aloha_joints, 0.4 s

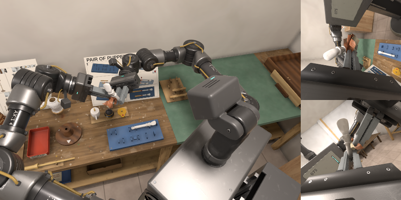R joints 83 32 -81 104 -4 52 -65, 413 22 451, -57 82 8, 72 54 -44, 13. L joints 107 27 -89 87 -44 75 -37, 446 38 467, -66 -64 -39, 36 19 -91, 2. Torso joints 739. Base. Camera 49 292 1047, 38 -47 -80, -73 -68 5
[1.870, 0.472, -1.561, 1.523, -0.773, 1.309, -0.648, 0.01, 1.454, 0.554, -1.420, 1.820, -0.078, 0.914, -1.134, 0.12, 0.739, 0.000, 0.000, 0.000]

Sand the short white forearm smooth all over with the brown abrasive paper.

[1.860, 0.489, -1.542, 1.555, -0.774, 1.290, -0.635, 0.00, 1.453, 0.556, -1.420, 1.818, -0.079, 0.914, -1.131, 0.00, 0.739, 0.000, 0.000, 0.000]
